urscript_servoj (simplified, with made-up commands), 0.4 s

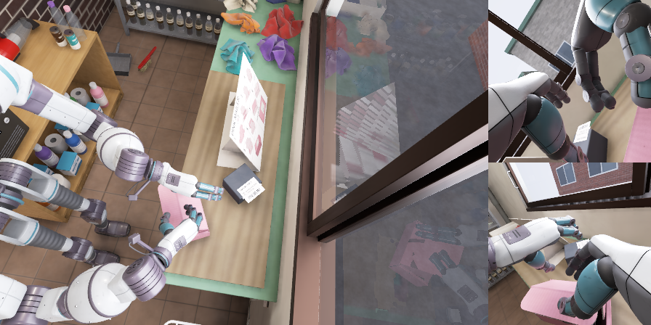R joints 30 14 -14 112 62 -83 23, 570 26 1027, -36 65 -67, 88 48 -1, 47, tips 22 24 153, 30 91 154, 6 92 154. L joints 22 18 -27 129 -17 -73 13, 637 120 1033, 53 27 -80, -84 27 -47, 104, tips 21 4 153, 30 -120 155, 6 -120 154. Torso joints 550. Base. Camera 730 -200 1949, 3 44 -90, 98 16 11
right: servoj([0.5175, 0.2446, -0.2503, 1.9613, 1.0904, -1.4555, 0.3948])
right: rq_move(155)
right: set_thumb([0.022, 0.024, 0.153])
right: set_index([0.030, 0.091, 0.154])
right: set_middle([0.006, 0.092, 0.154])
left: servoj([0.3896, 0.3216, -0.4689, 2.2544, -0.2906, -1.2725, 0.2259])
left: rq_move(32)
left: set_thumb([0.021, 0.004, 0.153])
left: set_index([0.030, -0.120, 0.155])
left: set_middle([0.006, -0.120, 0.154])
set_torso([0.550])
set_base([0.000, 0.000, 0.0000])

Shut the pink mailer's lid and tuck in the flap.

right: servoj([0.5110, 0.2439, -0.2507, 1.9574, 1.0840, -1.4530, 0.4043])
right: rq_move(148)
right: set_thumb([0.021, 0.022, 0.154])
right: set_index([0.030, 0.093, 0.155])
right: set_middle([0.006, 0.093, 0.155])
left: servoj([0.4925, 0.4259, -0.4074, 2.1269, 0.1865, -1.2637, 0.0874])
